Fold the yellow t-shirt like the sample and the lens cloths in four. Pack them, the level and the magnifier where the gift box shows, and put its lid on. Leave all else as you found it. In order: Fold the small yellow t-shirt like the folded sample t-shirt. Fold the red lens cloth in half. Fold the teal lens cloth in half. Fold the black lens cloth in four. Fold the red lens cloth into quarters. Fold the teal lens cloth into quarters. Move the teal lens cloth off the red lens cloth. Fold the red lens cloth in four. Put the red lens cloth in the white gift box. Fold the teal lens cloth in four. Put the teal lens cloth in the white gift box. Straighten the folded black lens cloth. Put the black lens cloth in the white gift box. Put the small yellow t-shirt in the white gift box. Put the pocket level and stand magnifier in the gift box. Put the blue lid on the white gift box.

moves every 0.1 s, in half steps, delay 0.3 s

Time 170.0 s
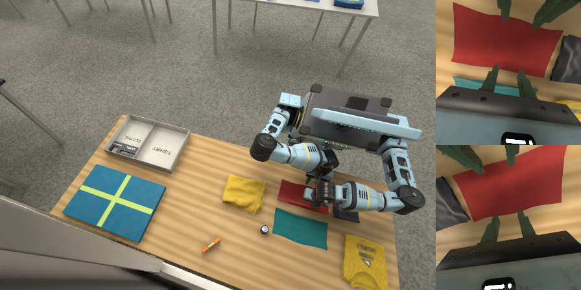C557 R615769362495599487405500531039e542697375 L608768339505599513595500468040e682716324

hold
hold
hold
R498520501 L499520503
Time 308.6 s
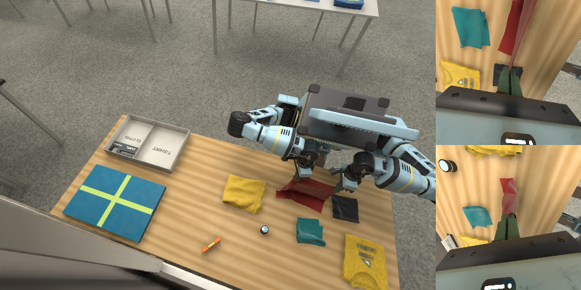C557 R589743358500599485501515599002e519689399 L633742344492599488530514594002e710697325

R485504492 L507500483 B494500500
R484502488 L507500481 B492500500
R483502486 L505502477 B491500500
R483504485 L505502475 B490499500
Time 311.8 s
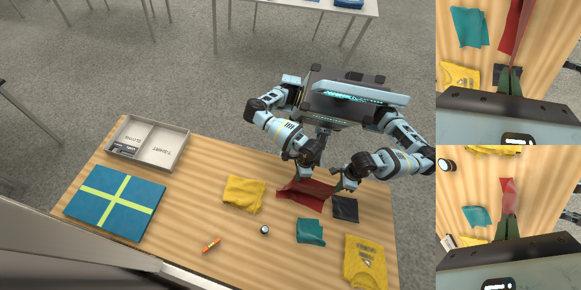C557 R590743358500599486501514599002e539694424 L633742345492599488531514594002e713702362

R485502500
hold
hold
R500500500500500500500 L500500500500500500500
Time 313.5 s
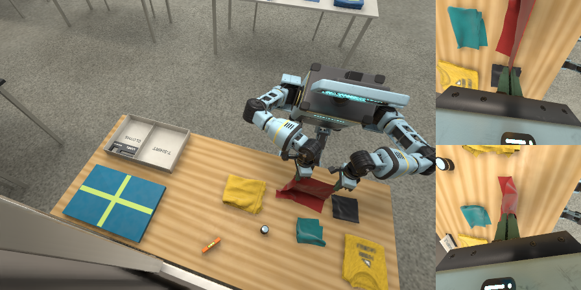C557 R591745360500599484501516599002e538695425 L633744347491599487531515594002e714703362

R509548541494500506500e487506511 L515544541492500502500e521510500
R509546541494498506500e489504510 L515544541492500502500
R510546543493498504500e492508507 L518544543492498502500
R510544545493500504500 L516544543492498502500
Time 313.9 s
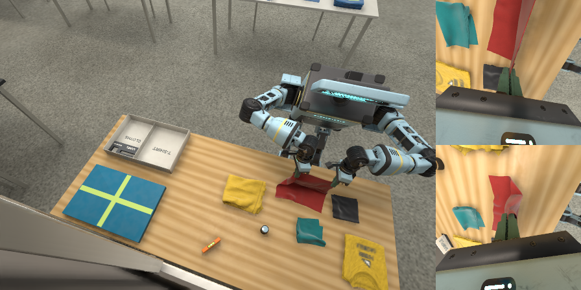C557 R594754368498598479501521598002e534698428 L636753356490598481531521593002e719707361

R508544546493500504500 L516542543490500503500
R508544544493500504500 L517542545490500503500
R508540539493500504500 L515540541492500502500
R508538537494498506500e499534490 L514536536492500502500
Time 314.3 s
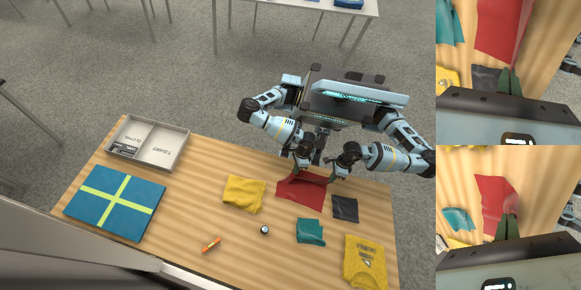C557 R597763377496596473500527596002e532700429 L639762365488596475530527591002e721710361

R507536535496498506500e489586487 L512532532494500502500e499508498
R505532530495500504500e488628489 L512528530495500504500
R502530527495502504500e494630496 L509526529
R500528527496502506500e502610499 L511526528496498501500
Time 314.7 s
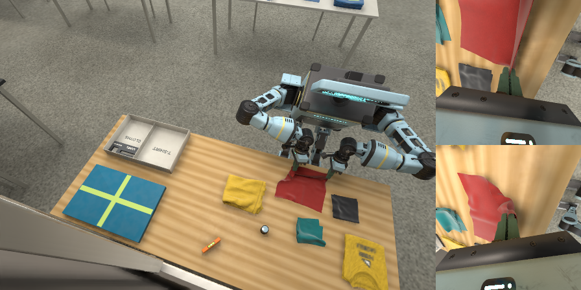C557 R600772386494594467499533594002e531704429 L642771373486594469530534589002e721713361

R502526525496500506500e508592504 L510524526494498502500
R500522521e508570506 L509522522
R498514513e506540504 L506512513498500501500
Re503514501
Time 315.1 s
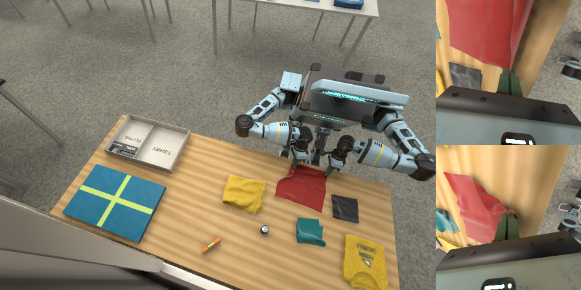C557 R602778393492593463499537593002e530735428 L644777380485593465529538588002e718716360

L504502501
hold
R496502501501500502514
R494502502503496503508
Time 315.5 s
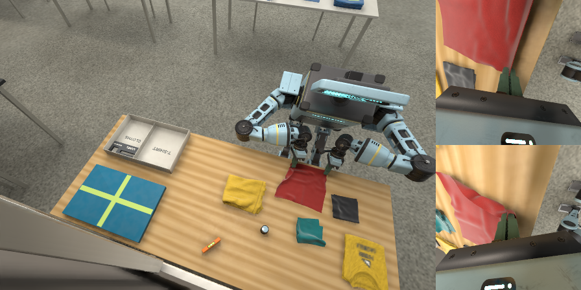C557 R602780395492592462499538593002e531740428 L645779382484592464529539587002e717717360

R490504501509490503516
R484506503515486501500
R477506507519488500508
R471504509521490500500
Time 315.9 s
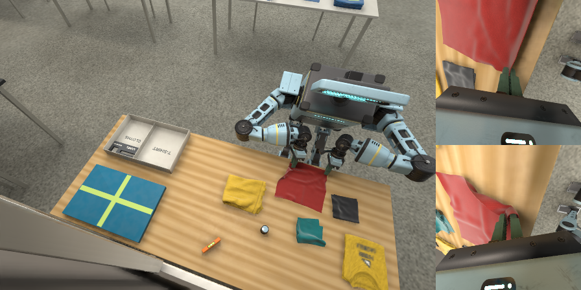C557 R602781395492593464496536593010e531740429 L646779382485592464529539587002e717717360

R468502510519492500500 L498502501502500499515
R466502511517494501500 L500502500504500499505
R466502513513496500500 L501500502506500498513
R466500513508496499500e476486531 L501500502506500498500
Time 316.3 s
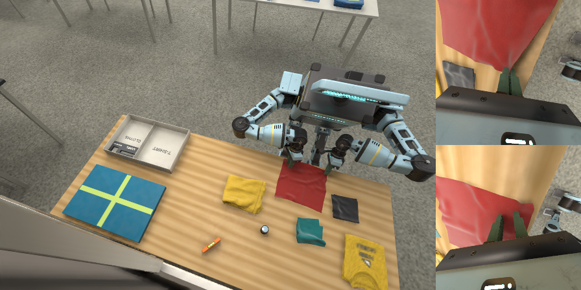C557 R595782397495597478488521597021e526738434 L645780382485592464529539588005e718717360

R466496513506494500505 L501502504508500498510
R471488509506490500500 L502502508510500497500
R478482505506488500500 L504502513511500496503
R483474499504488501500 L505502515513500496500
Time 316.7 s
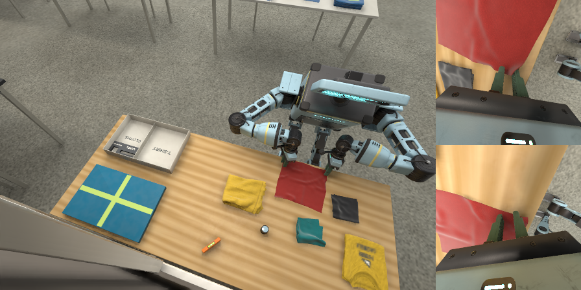C557 R589782399495599485485514598021e522737439 L646780383486594468529535589023e718717360

R484470497504486501500 L505498515513500496503
R487468494504482501500 L504490511511500496500
R491468492504480501504 L504482507510500497500
R495468491504480501500 L505474503510500497500
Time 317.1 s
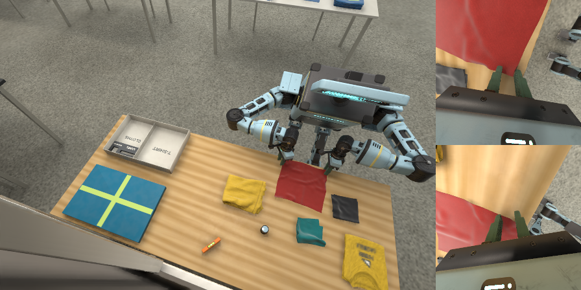C557 R584776400497599489474510596026e519732444 L647780386489597478530524592030e719718360

R497466490503480501505 L504468501508500498505
R497466490503478501500 L504466499506500498500
R497470490504478501500 L503466497504500499500
R497476490503484501500 L501474497504500499500
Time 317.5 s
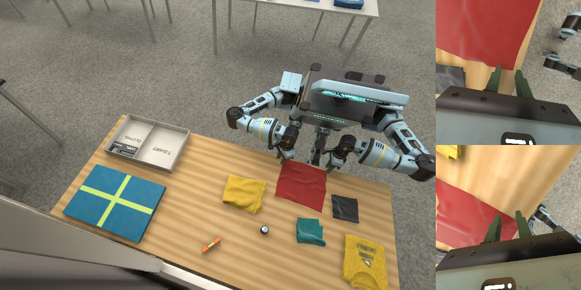C557 R582770398498600491461507592032e519730443 L648775387491598484531518593035e721717360

R498482494501490502500 L502482499504500499500
R499490498500494500500
L500498500500500500504
L500500500
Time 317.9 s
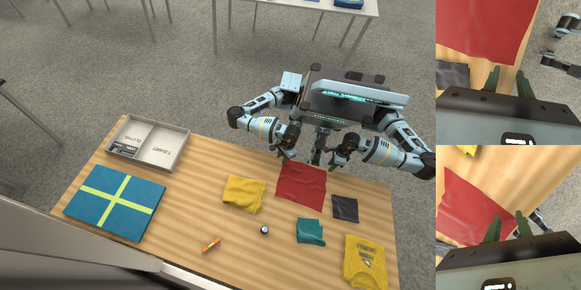C557 R582763396498600493448505585032e520726441 L648769387492599488531514594035e723713361

L500500500500500500497
hold
hold
hold
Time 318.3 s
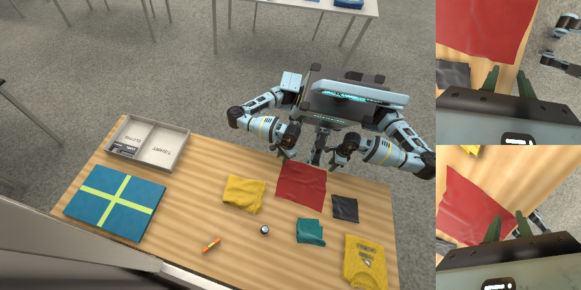C557 R582763396498600493447505585032e520726441 L648768387492599488531514594039e723713361

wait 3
R499502498501492502500 L497502497
R500502494503482501505 L495502491501500497504
R501502491502474499500 L494502487503500497500
R503504489502468499497 L495500485504500499500
R503504489501464502500e503496495 L495500485504500499497
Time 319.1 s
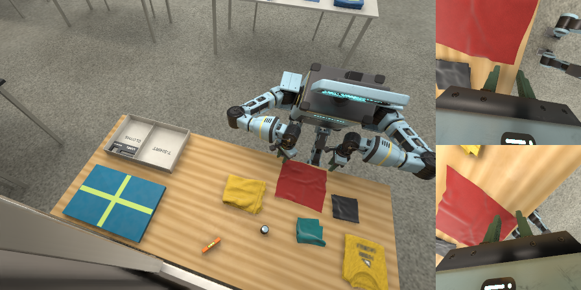C557 R582763396498600493445504584032e520726441 L648768387492599488531514594036e723713361

R501504489501462502500 L494502483503500497500
R501502489503462501500 L493502483503500497500
R503504489502464499500 L493502483504500499500
R503504489502464499500 L494502483504500499500
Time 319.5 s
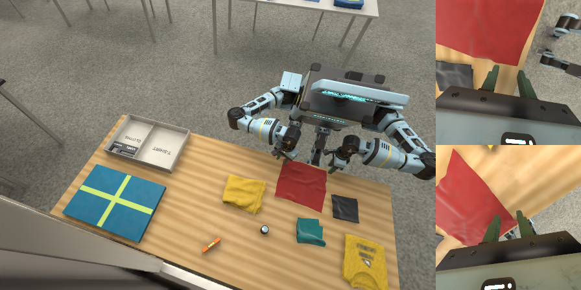C557 R582764394499600494425503566034e521726440 L647768383494599491531511594037e722713361

R503504489503462501500 L494502483503500497500
R501504489501462502505 L493502483503500497500
R501504489500464500503 L493502483504500499504
R501504489502464499500 L493500485504500499500
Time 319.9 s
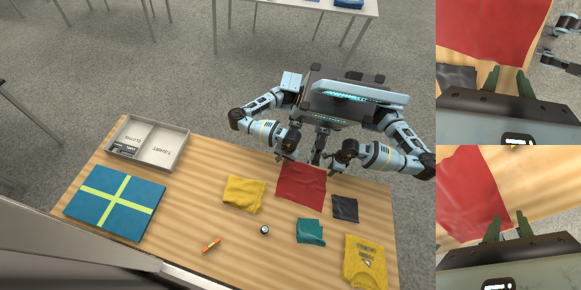C557 R582765391500600496411502546034e522727438 L645769380496600493531508595037e722714361

R501504489503464501500 L493500485503500497500
R501504489503464501500 L494502483503500497500e494492500
R503504489501464502500e506496492 L494502483503500497500e495496497
R503502489501464502500 L493500483504500499500e496500499
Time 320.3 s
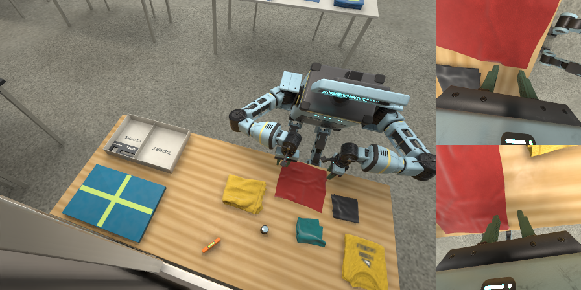C557 R583766389500600498401501515037e523728436 L644769376498600497531504595041e720715360

R501502489503464501500 L493502483504500499500e491506499
R501506489502464499505 L495506485501500497503e491508499
R501506489500462500500 L495508485e496502499
R501512491500462500497 L493510485500500500495
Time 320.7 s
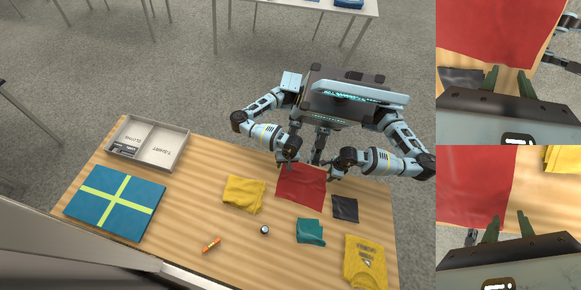C557 R583766387500600499400500491037e524728435 L642769373499600499532501595041e719714360

R501518491500464500500 L494512487
R501518489500464500500 L494512487
R503516491500464500500 L495512485
R503516491500464500500 L495512485
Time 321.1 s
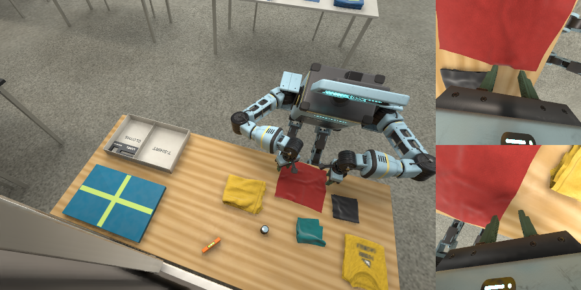C557 R583768384500600500407500463039e525729433 L641771369500600500532500595043e718715360

R501518491498464501500 L494510487
R501518491498462501500e503502497 L494512487
R501518491500462500500e503500497 L494512487
R501516489500464500500 L496512487
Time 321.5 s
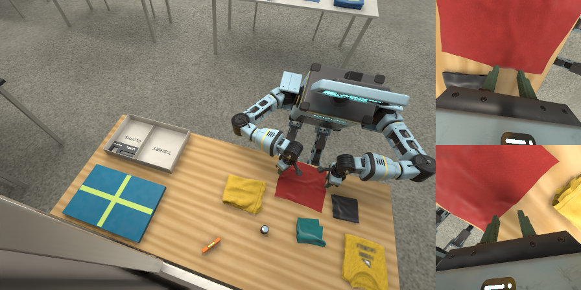C557 R584772382500600501421500439039e526731432 L640774366500600500531500595039e717717360

R503518491500464500500 L495512485
R503518491500464500500 L493512485
R501518491500464500500 L494510487
R500514494500470500500 L497508490
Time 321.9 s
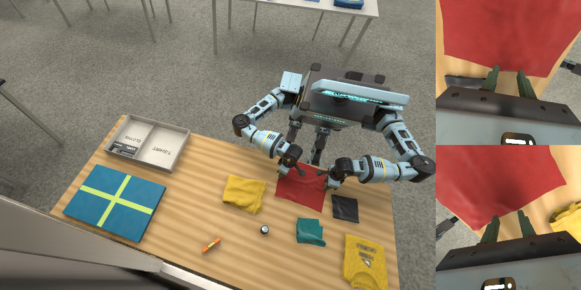C557 R584776380500600500444500417039e527732431 L638776363500600500532500595039e715719360

R501510496500480500500 L498506492
R501504497498490501500 L497504497
hold
L500500500
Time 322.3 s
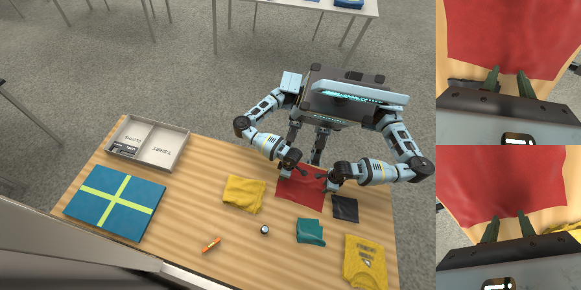C557 R584780378500600501466501406039e528734430 L637778360500600500531500595039e714720360

hold
R499502498
R499510498 L502508499
R502518499501500497500 L502518499
R502522499 L500522500
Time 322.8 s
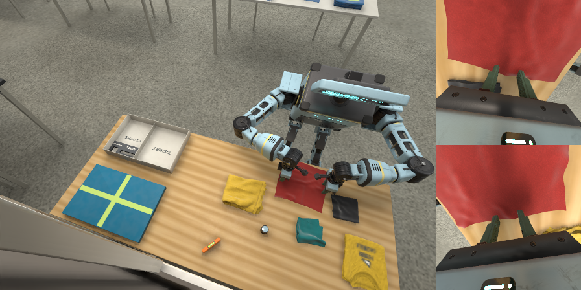C557 R585780378499600500469500405039e528734430 L637779360500600500532500595039e714720360

R500520500 L500520500
R500512500 L500512500
hold
R500504500
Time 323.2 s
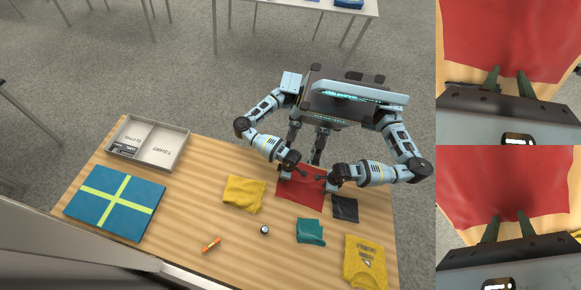C557 R585784378500600500469501405039e528736430 L637782360500600500532500595039e714723360

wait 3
R500502500500500500490 L502502499502500499492
R500502500500500500490
hold
R500502500500500500503
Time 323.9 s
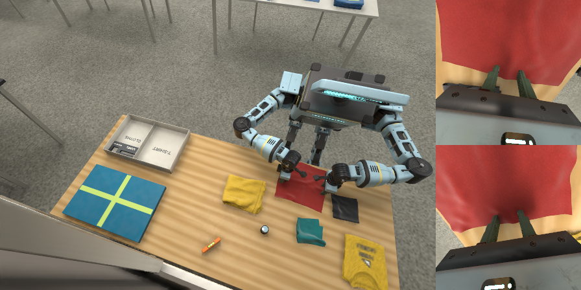C557 R585784378500600500469500405038e528736431 L637783360500600500532500595039e714723360

R500502500500500500496 L501504502500500500494
hold
hold
L500502500
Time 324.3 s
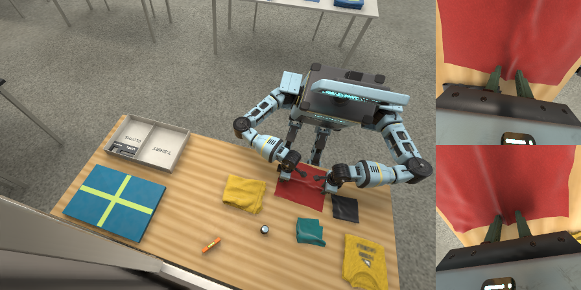C557 R585784378500600500469500405032e528736431 L637783360500600500532500595031e714723360

R500502500500500500492 L500502500500500500493
hold
hold
hold
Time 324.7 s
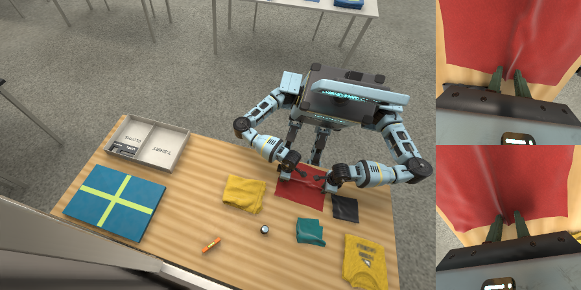C557 R585784378500600500469500405018e528736431 L637783360500600500532500595018e714723360

R500502500500500500493 L500502500502500499493
hold
hold
hold
R500502500500502500496 L500502500500500500496
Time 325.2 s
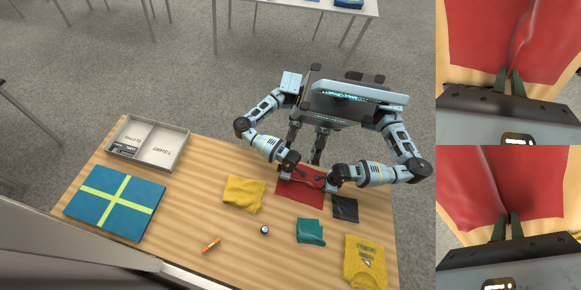C557 R585784378500600500469500405011e528736431 L637783360500600500531500595012e714723360

hold
R500502500500500500503
R500502500502500499495 L501502502500500500495
hold
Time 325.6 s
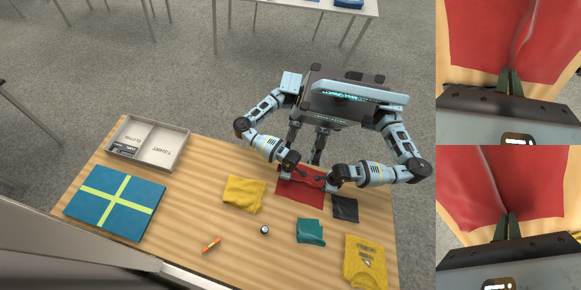C557 R585784378500600500468500405005e528736431 L637783360500600500531500595006e714723360

hold
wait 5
R499494498 L500494500
R499482498 L502482499
R499468498 L502468499
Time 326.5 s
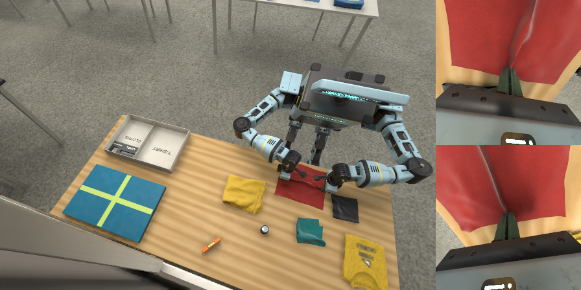C557 R585784378500600501468501405002e528736430 L637783360500600500531500595002e714723360

R500460500e496474499 L503460501
R500456500 L503458501
R501456502 L503456503e501470502
R504458505 L506458504
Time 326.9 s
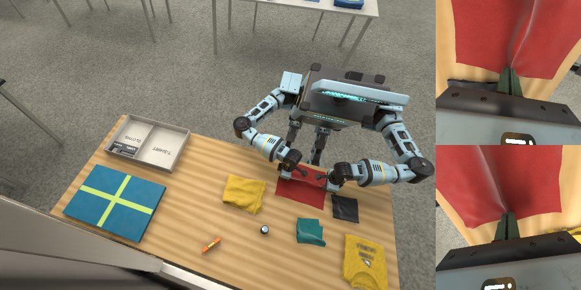C557 R585780378500600500468501405002e528735430 L637778360500600500531500595002e715721360

R506458506 L508458506
R508458506 L508458506
R508458506 L506456504
R507458508e501464497 L506458506
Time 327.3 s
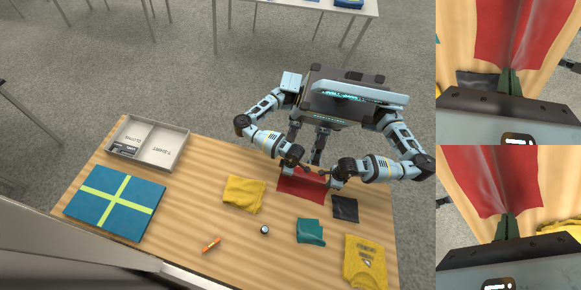C557 R585769378500600500468500405002e528728429 L639767361500600500532500595002e716714360

R507458510e497454503 L507460510
R511460515e499462503 L511462515
R513464521e499476503 L512464519
R512466524500498500500e499468504 L512466524
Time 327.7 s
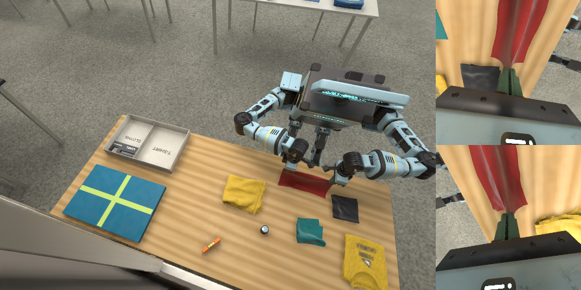C557 R587760380500600500468500405002e529721428 L640758363500600500532500595002e718710361

R511470522e498464507 L511470522
R507486510507500496500e501480502 L507488510508500498500
R501506497513500494500 L501508497513500496500
R494522483513500496500 L495524485513500496500
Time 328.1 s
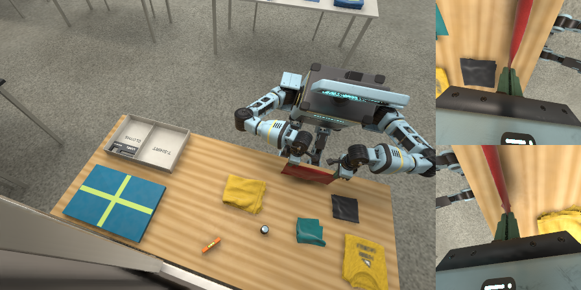C557 R589753384500600500469500405002e529716429 L643751367500600500532500595002e719707361

R492530475511500496500 L492528475511500496500
R491532473510500497500 L491530473510500497500
R491530473510500497500 L491532473510500497500
R491528471511500496500 L491530473511500496500
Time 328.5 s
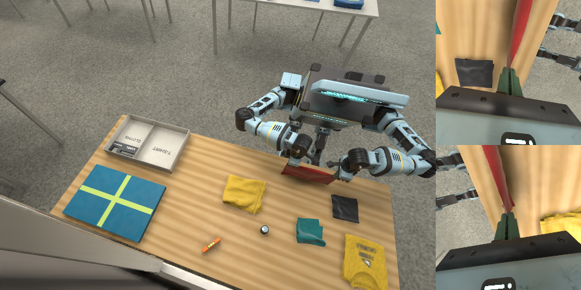C557 R589755383503600508469509406002e529715428 L643753365502600508531491595002e719708361

R491528471511500496500 L491528471511500496500
R491528471511500496500 L491526471511500494500e474514498
R491526471511500496500 L491528471511500494500e477514499
R490526470511500496500 L491528471511500496500e475512500
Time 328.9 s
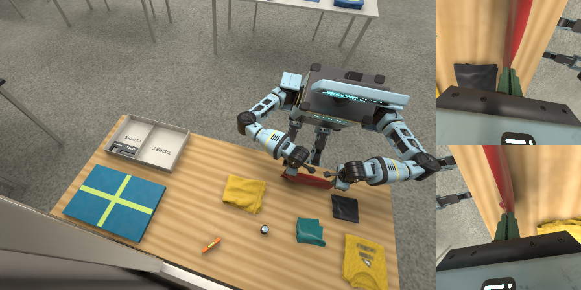C557 R587762376506598518469519407002e533720424 L640761358505598518531481593002e714714360

R491528471511500496500 L491526471511498496500e473514500
R491526471511500496500 L491526471511500496500
R491528471511500496500e525502479 L491528471511500496500
R490526470511500496500e529492478 L491526471511500496500
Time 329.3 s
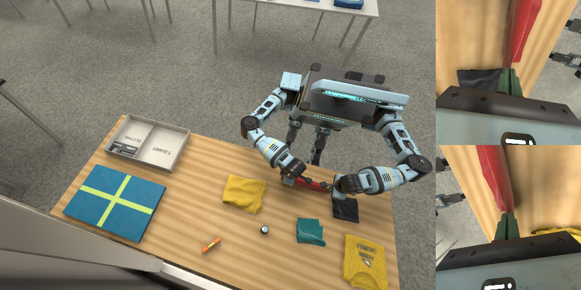C557 R585767370509596526470527409002e536722421 L639766353508596526530473591002e709717360

R490524470511500496500e533500477 L491526471513500496500
R490524470511500496500 L490524470513500496500
R490528470511500496500 L490526470513500494500
R490526470513500496500 L490524470511500494500
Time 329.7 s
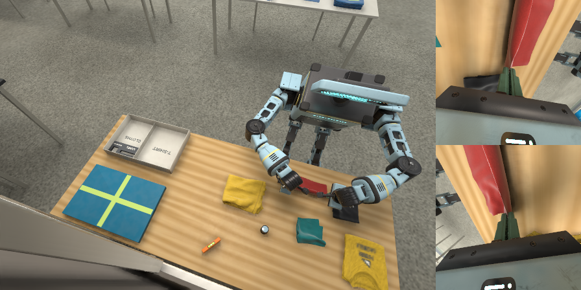C557 R583773364512593535471537412002e542723416 L636771346511593535529464588002e702721360

R491526471513500496500 L491526471511500496500
R493520477510500497500 L493522477510500497500
R495514485506500500500 L495514485506500498500
R496508493 L498506492
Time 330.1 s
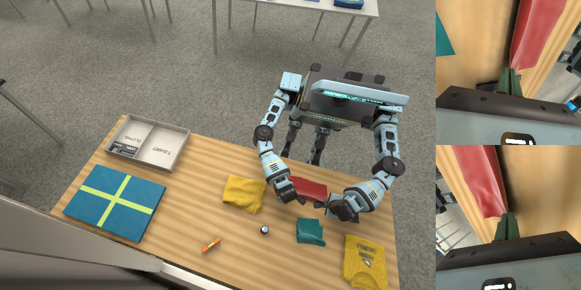C557 R581778357516588544472547416002e552726409 L634777340514589544528454584002e689725363

R499502498
hold
hold
R499500498497498499515 L499500498498500501514
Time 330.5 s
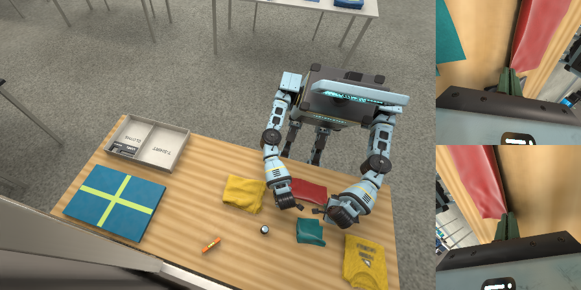C557 R580781354516586548472550418002e562728405 L633779337515587547527450582002e678728367

R499500496494498500524 L497500497496500501524
R498498492487500504500 L496500493490500503500
R496498489481500506512 L496500489483500506511
R495500485477500507500 L495502485477500507500
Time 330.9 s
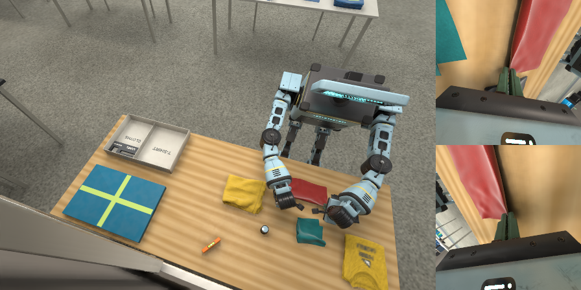C557 R580781354516587546473549417009e561728405 L633780337515587546527451583011e678728367

R493502479475500508500 L493502479475500508500
R491498473475502508500 L491498473473500509500
R491490471475502508507e480480511 L489490472473500509506e527476493
R493468473473500509500e479468513 L488468475473500509500e525466492
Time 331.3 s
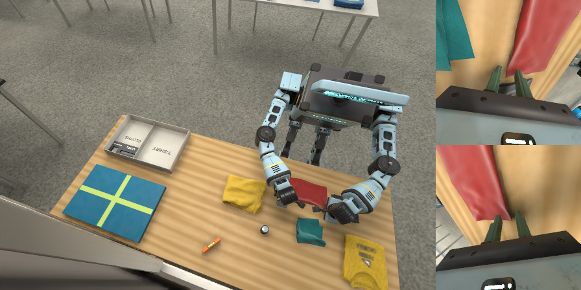C557 R579781351510595531471532410028e553726409 L632780333511594532529467590029e687726363

R497450478475500508500 L489452478475500508500e526462496
R498462488485500505500 L494464487485500507500
R501486496 L497486497
hold
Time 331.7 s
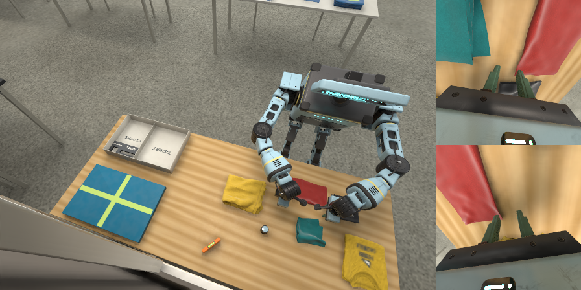C557 R577776345505599514469515406035e550722411 L630775328505599514531485594035e691721362

hold
R507496510498508501500 L496496501500508500500
R515492520496516501504 L491494505499516503505
R522490531494524500500 L484490509496524506500
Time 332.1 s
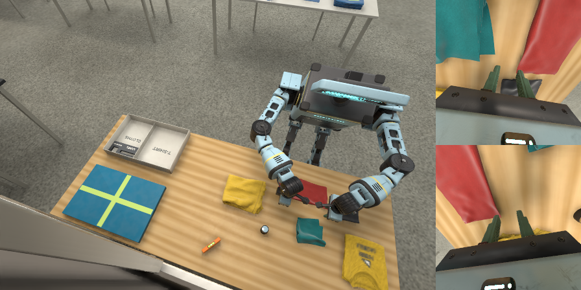C557 R577773344504599510469510405035e548720412 L629772327503599510531489594035e693718362

R531488538494530500503 L480488511494530508500
R535486543494532500500 L480486511496532508500
R535486543492534501500 L480486511496532508500
R533486544492534501500e474486523 L478486511496534508500
